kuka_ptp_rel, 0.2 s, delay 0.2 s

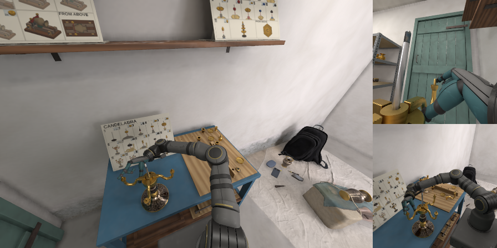R joints 33 78 72 84 18 75 -65, 389 251 195, -75 48 -45, 14 79 60, 53, tips 13 -6 104, 13 84 105, 6 37 60. Torso joints 460. Base. Camera 22 128 709, 76 -29 -59, -36 -93 0

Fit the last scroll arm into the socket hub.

PTP_REL {A1 -0.72, A2 -0.79, A3 0.51, A4 -3.57, A5 0.47, A6 2.66, A7 1.89}
GRIP(53.2)
